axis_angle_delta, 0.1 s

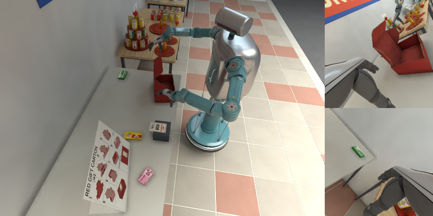R 575 -394 932, 9 -2 -100, 99 -5 9, 87, tips 15 -3 125, 21 99 126, 4 100 125. L 496 270 953, 19 -18 -97, -68 68 -26, 96, tips 15 13 123, 21 -106 124, 4 -107 125. Base. Camera 555 1197 1912, -3 -66 -75, -100 0 4

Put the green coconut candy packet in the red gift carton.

right position: 2.0 -2.7 -0.4; rotation: 0.02 -0.07 -1.00 9.5; gripper: 8.8; thumb: 0.0 0.0 0.0; index: 0.0 0.0 0.0; middle: 0.0 -0.1 0.0
left position: 0.0 0.0 0.0; rotation: 0.49 0.61 0.62 0.1; thumb: 0.0 0.0 0.0; index: 0.0 0.0 0.0; middle: 0.0 0.0 0.0
base: 0.0 0.0 0.0
